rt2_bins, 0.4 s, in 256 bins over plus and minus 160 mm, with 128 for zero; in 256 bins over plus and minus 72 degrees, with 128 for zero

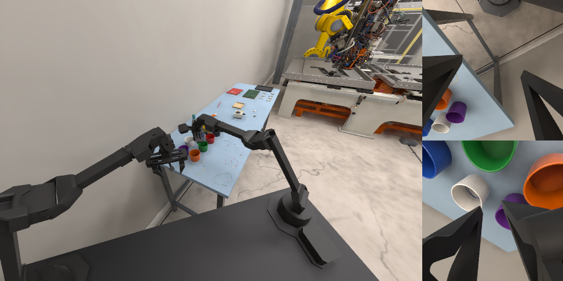R 574 -120 118, 39 18 -90, -92 3 -40, 23. L 284 31 188, 2 -2 -100, 2 100 -2, 66. Camera -125 -24 668, 75 -22 -63, -28 -96 0

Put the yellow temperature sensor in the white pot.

0 109 122 128 143 156 58 167 128 128 128 128 128 128 0
